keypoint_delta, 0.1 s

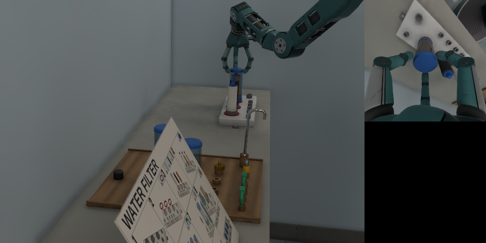R 226 386 1873, 0 100 -1, -2 -1 -100, 59, tips 0 -38 153, 33 19 153, -32 19 153. Base. Camera 554, 0 31 95, 100 -1 0

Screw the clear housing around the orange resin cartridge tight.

R501500499482499494518501511t500504499i495497499m505497499 B500500500
